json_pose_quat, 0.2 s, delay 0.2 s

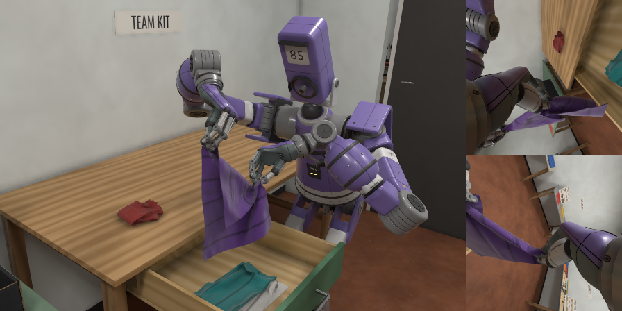R 656 -8 1188, 62 -2 -78, 2 100 0, 0, tips 18 41 124, 21 51 126, 7 46 124, -12 47 122. L 490 26 1047, 85 -2 -53, 3 100 0, 0, tips 17 -40 124, 22 -51 126, 5 -47 125, -13 -47 122. Base. Camera 1351 531 1491, -78 -53 -35, -57 82 3
{"right": {"position": [0.656, -0.008, 1.188], "rotation": [0.328, 0.010, 0.945, -0.005], "gripper": 0.000, "thumb": [0.018, 0.041, 0.124], "index": [0.021, 0.051, 0.126], "middle": [0.007, 0.046, 0.124], "ring": [-0.012, 0.047, 0.122]}, "left": {"position": [0.490, 0.026, 1.047], "rotation": [0.484, 0.013, 0.875, -0.006], "gripper": 0.000, "thumb": [0.017, -0.040, 0.124], "index": [0.022, -0.051, 0.126], "middle": [0.005, -0.047, 0.125], "ring": [-0.013, -0.047, 0.122]}, "base": [0.000, 0.000, 0.000]}

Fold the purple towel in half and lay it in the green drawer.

{"right": {"position": [0.656, -0.007, 1.188], "rotation": [0.328, 0.009, 0.945, -0.007], "thumb": [0.020, 0.075, 0.106], "index": [0.019, 0.029, 0.115], "middle": [0.005, 0.037, 0.120]}, "left": {"position": [0.490, 0.026, 1.046], "thumb": [0.019, -0.073, 0.107], "index": [0.018, -0.031, 0.116], "middle": [0.005, -0.038, 0.120]}}
